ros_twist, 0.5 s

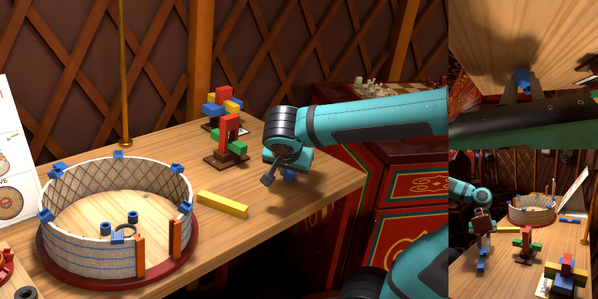R 341 -115 28, 11 -60 -79, 98 17 0, 23. Camera -9 819 611, 44 -76 -48, -84 -53 7

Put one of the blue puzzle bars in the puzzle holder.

twist: {linear: {x: 0.030, y: -0.067, z: 0.108}, angular: {x: 0.01, y: 0.00, z: 0.89}}
gripper: {position: 0.000}
